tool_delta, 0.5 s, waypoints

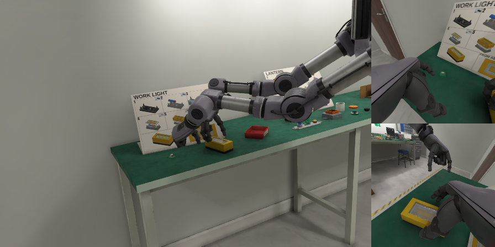R 96 431 1292, 25 91 -32, -79 0 -61, 81, tips 15 -1 124, 25 95 126, 5 94 125, -11 40 66, -27 38 60. L -36 400 1152, 17 86 49, 97 -6 -24, 54, tips 15 1 124, 25 -93 126, 5 -43 74, -11 -40 66, -27 -38 60. Base. Camera 493, -3 27 96, 99 10 0

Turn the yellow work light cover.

R491503527500500500484t500509500i500492500m500490500r500500500l500499500 L500500500500500500501t500500500i501499500m500500501r500500500l500500501 B500500500
